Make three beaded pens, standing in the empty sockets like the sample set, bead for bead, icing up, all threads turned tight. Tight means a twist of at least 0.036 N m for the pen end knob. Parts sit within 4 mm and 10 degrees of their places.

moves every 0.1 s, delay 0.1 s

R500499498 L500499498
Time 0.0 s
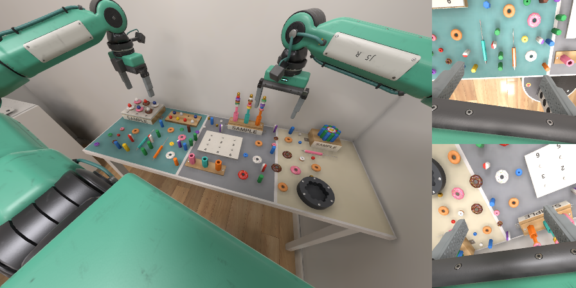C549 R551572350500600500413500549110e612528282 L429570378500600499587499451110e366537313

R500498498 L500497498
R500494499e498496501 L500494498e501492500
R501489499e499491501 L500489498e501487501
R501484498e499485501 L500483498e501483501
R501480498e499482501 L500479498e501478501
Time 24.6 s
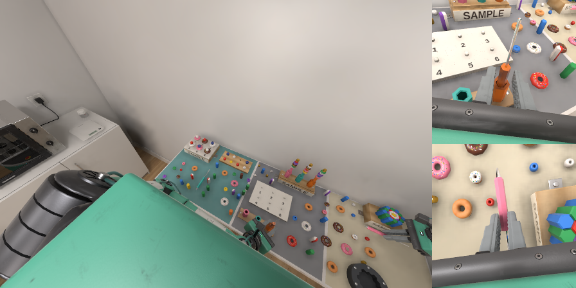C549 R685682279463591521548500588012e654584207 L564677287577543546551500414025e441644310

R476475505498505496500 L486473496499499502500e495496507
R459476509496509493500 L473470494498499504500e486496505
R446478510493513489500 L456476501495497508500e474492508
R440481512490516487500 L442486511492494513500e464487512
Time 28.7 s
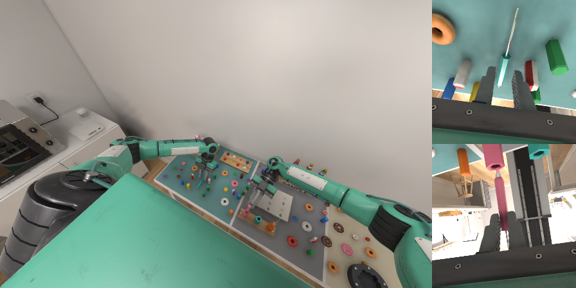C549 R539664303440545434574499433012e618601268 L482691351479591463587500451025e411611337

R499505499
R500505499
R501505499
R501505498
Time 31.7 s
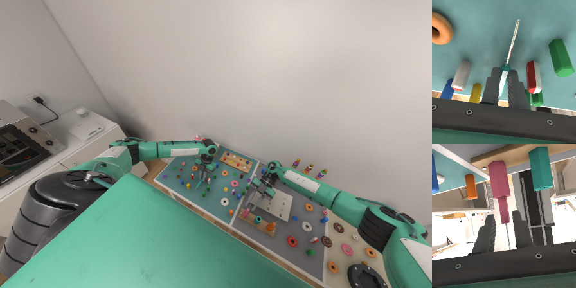C549 R542673307443549434575500434027e613604270 L480689347479591463587500451013e408610336

R521497543520483486500 L502459459
R522501546524480485500 L511461450
R522505546527478485500 L520468445500503500500
R521508545528478487500 L526474443500507500500
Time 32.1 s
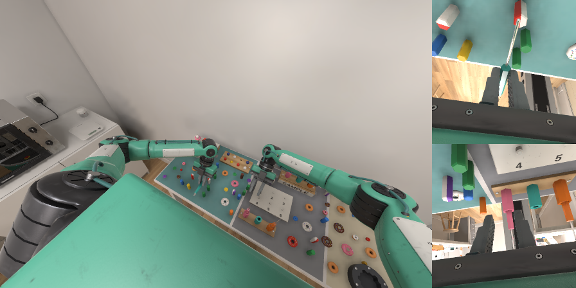C549 R550673324468573440588501453029e608595280 L483675332479591464587500451013e404608335

R520510545529479489500 L531480444502510498500e528515504
R519512546530479491503 L535484447507512495500
R517516546530479494500 L537490455516513488500
R514521545529480496500 L539494461523512481500
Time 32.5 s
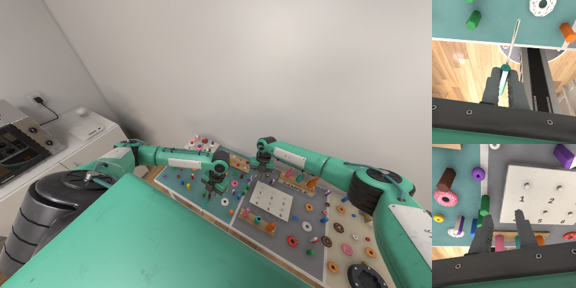C549 R558679346496597474599500486032e602586286 L498667308482596479577501436013e417616335

R511525536523484498500 L539495468526511476500
R507527526518488500500 L540495472526510473500
R504524514511493501500 L540495477526510472500
R502518505 L540495480525509471500
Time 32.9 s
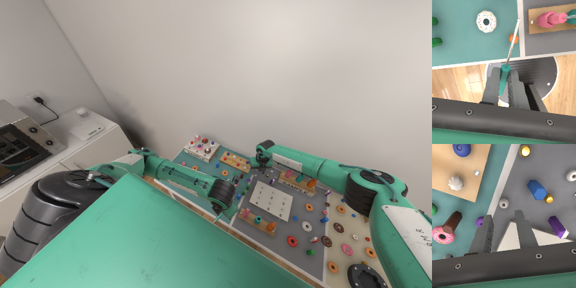C549 R562688357500600498600500504032e601588286 L512666298512599511568500427013e423622333

R500509500 L542495481524509470500e508517485
L544495483523509469500e508516485
L548495488523508469500e509515485
L551496493521508470500e510513487
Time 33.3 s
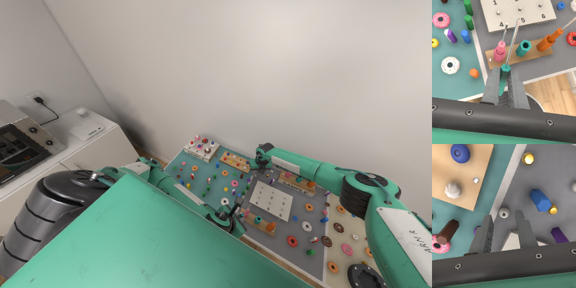C549 R562691358499600500600501505032e600591286 L530663290553576537558499419013e427630326

L548497501517507474500e512508493
L541499509513505480500e512504499
L530500512508502488500e511501502
L518501512
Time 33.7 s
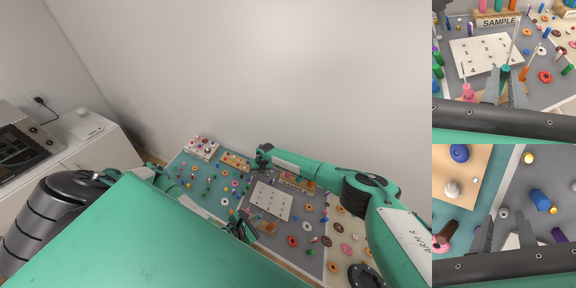C549 R562691358499600500600501505032e600591286 L548662291577544546551499414013e432634322

L508501508501500499500
L502501503
hold
hold
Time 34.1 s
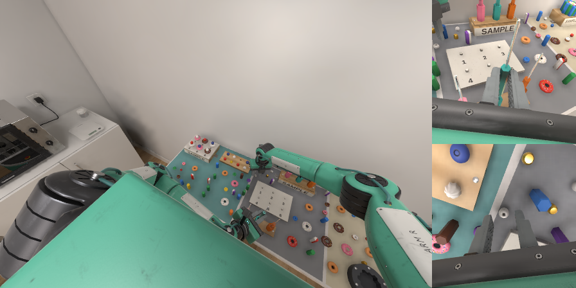C549 R562692358499600500600501505032e600591286 L552663294578542546551500414013e434634323

hold
hold
R501500498
R502500498 L500500500
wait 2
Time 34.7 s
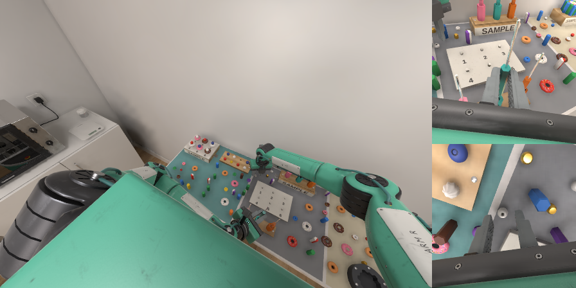C549 R562692358499600500600501505032e600592286 L551663294578542546551500414013e434634323

hold
L500501498
L500503498
L499505498501500501500
L499505499
L500505499
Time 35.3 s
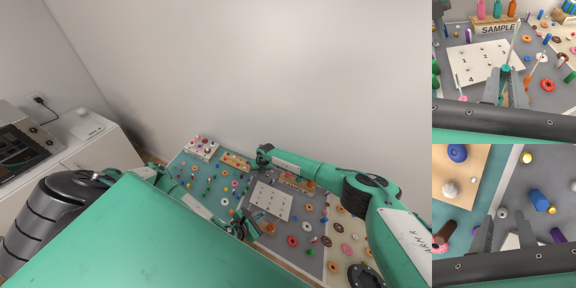C549 R562692358499600500600501505032e600592286 L551664294578542546551500414013e433635323

L500505499
L500505498
L500505499
L500506499
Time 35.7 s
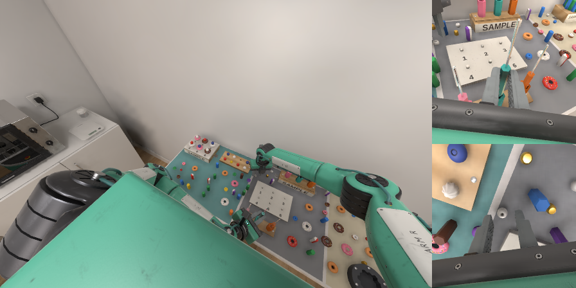C549 R562692358499600500600501505032e600592286 L551667294578542547551501414013e433635322

L500506499
L500505498e502499502
L500505499
L500506499
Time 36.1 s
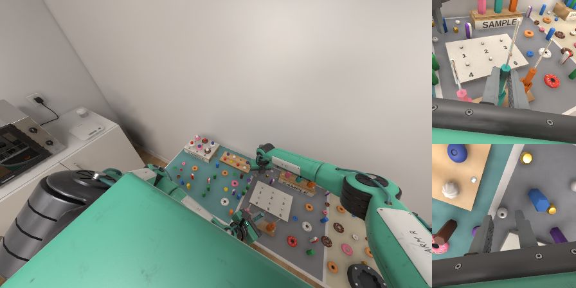C549 R562692358499600500600501505032e600592286 L551669294578542547551501414013e433635321

L500504499
L500501498
hold
hold
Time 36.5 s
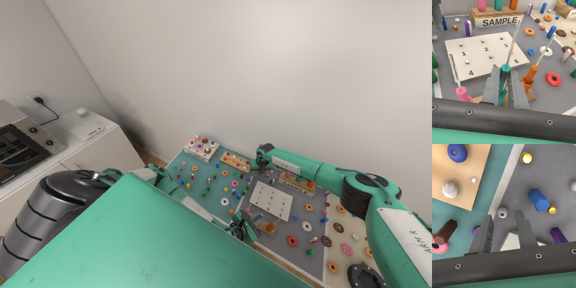C549 R562692358499600500600501505032e600592286 L551671294578542547551501414013e433635321

R499504499500500499500 L500505498499501500500
R498509500 L500511498
R498510500 L500513498
R500508499 L500511499
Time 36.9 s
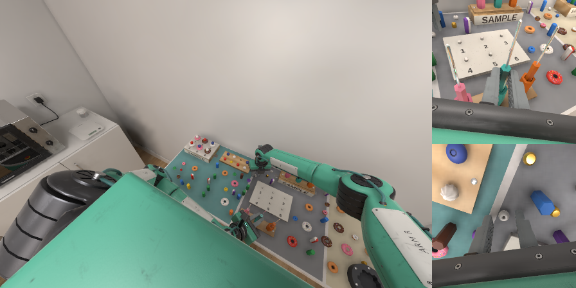C549 R562695358500600500600500505032e598593286 L551674294578542546551500414013e433636321

R501506499 L501508499
R500504498500499500478 L500505499500500500512
L500502498
hold
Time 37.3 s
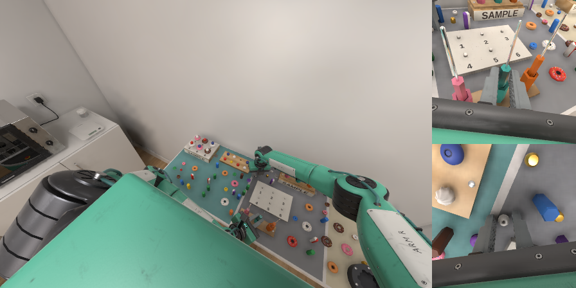C549 R562697358500600500600500505015e596595286 L551677294578542546551500414024e433637320

hold
R500498499 L500497500
R500490499500500500493 L500489499e502496506
R500480498 L498479498e501495507
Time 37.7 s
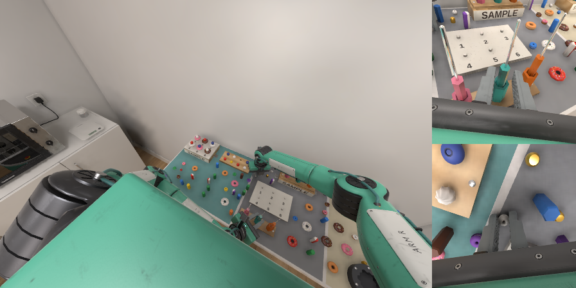C549 R562696358500600500600500505015e597594286 L551676294578542546550500414025e433636320

R499467494 L486473492499499501500e492495505
R497458488 L471473488498498502503e481494502
R492452480 L454479495497497505500e466487504
R489452471 L442485510495495508500e454477509
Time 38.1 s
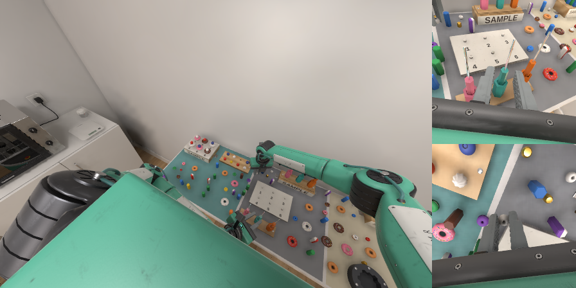C549 R561683355500600500600500505015e603587285 L543666291576545546552499415028e429635321

R486456464e525467493 L438492525493493511500e449466515
R484462459 L440496535492492512505e450458518
R482467455 L444499542491492513500e453452518
R482472451 L447501545489491514500e456448517
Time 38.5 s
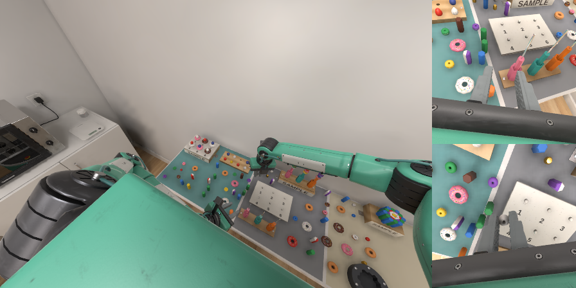C549 R555666341500600501600500505015e615573283 L518664302564561547560499420033e409622326

R481475449 L449503547488491515500e460445514
R480480448 L450504547488490515505e464445510
R479484447 L451505548487490514500e468446506
R481487449 L453507548486490514500e472450503
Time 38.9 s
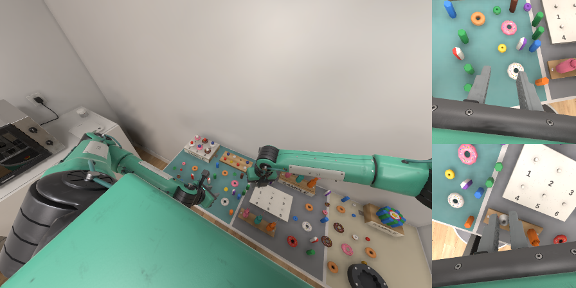C549 R547656321500600501600500505015e621566279 L497665322543580542570500429038e392600331

R483491454 L454508549485490514500
R486495462 L455509548485490513500
R490499472 L455511549485490512500
R493501482 L456513549485491511500
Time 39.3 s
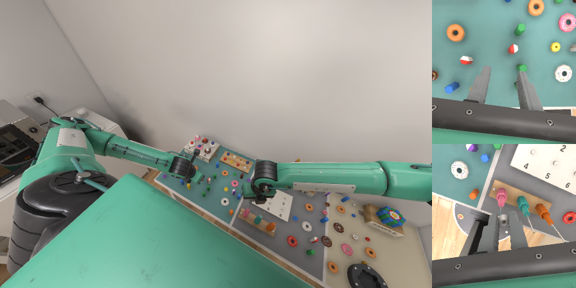C549 R540653303500600500600500505015e623564278 L478669343522594528579500439038e381581331

R497501491 L458515549485492510500
L460517549486492509500
L463521547488492508500e509500509
L466526543489494506500e514506512
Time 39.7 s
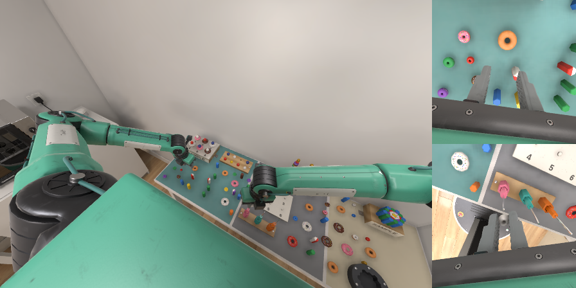C549 R539653300500600500600500505015e623565278 L460676364506599510586499449038e380576331

L473529535492496504500
L481529525496497503500
L489525513
L496518505500500501500
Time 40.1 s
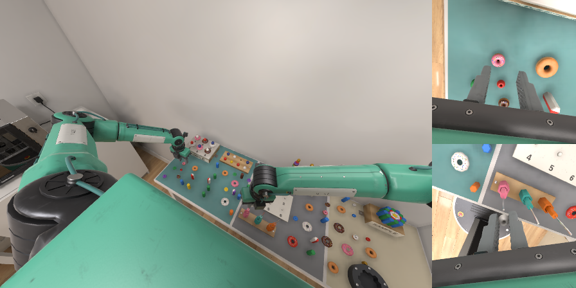C549 R539653300500600500600500505015e623565278 L450688378501600500589499454038e385579334

L499509500
hold
hold
hold
hold
